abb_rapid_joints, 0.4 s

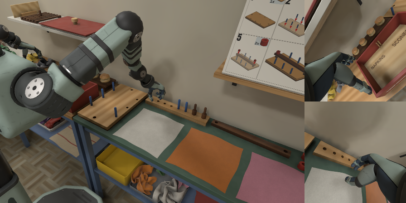R joints 126 19 23 104 41 15 13, 557 -259 111, 1 0 -100, 88 -47 1, 31, tips 13 18 105, 20 60 105, 5 61 106, -8 34 56. L joints 147 9 -66 131 -57 1 -45, 361 422 208, 0 0 -100, -100 0 0, 81, tips 13 10 103, 18 -89 104, 3 -89 105, -11 -90 102. Torso joints 722. Base. Camera -165 -699 694, 69 44 -58, 55 -84 2
T_ROB_R: MoveAbsJ [125.5,19.0,23.2,103.9,40.6,15.0,13.4], vmax, fine, tool0;
T_ROB_R: g_MoveTo 30.5;
T_ROB_R: Set_thumb [12.6,17.6,104.7];
T_ROB_R: Set_index [20.0,60.5,105.4];
T_ROB_R: Set_middle [5.3,60.9,105.5];
T_ROB_R: Set_ring [-8.4,33.6,55.6];
T_ROB_L: MoveAbsJ [146.9,9.2,-66.4,130.6,-57.2,1.3,-45.3], vmax, fine, tool0;
T_ROB_L: g_MoveTo 80.6;
T_ROB_L: Set_thumb [12.6,10.3,103.3];
T_ROB_L: Set_index [17.8,-89.0,104.3];
T_ROB_L: Set_middle [3.4,-89.5,105.3];
T_ROB_L: Set_ring [-10.6,-90.1,102.1];
Set_torso [722.5];
Set_base [0.0,0.0,0.0];

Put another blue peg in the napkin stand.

T_ROB_R: MoveAbsJ [120.4,18.4,21.7,87.6,41.3,5.9,12.4], vmax, fine, tool0;
T_ROB_R: Set_thumb [12.5,17.2,104.6];
T_ROB_R: Set_index [20.1,60.2,105.3];
T_ROB_R: Set_middle [5.8,61.7,105.6];
T_ROB_R: Set_ring [-8.4,33.5,55.2];
